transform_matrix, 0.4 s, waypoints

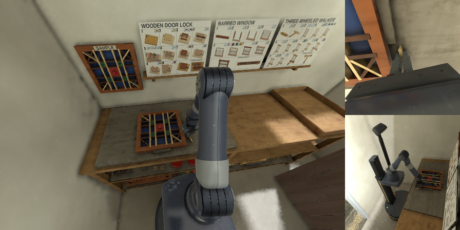R 455 -45 42, 1 0 -100, 17 -99 0, 7. Base. Head -8 48. Camera 19 142 769, 66 -10 -74, -15 -99 0
matrix: 0.986 0.169 0.015 0.455 0.169 -0.986 0.004 -0.045 0.015 -0.002 -1.000 0.042; gripper: 0.007
base: 0.000 0.000 0.000
head: -0.148 0.836

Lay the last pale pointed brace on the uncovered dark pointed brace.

matrix: 0.986 0.165 0.014 0.455 0.165 -0.986 0.004 -0.043 0.015 -0.002 -1.000 0.063; gripper: 0.000
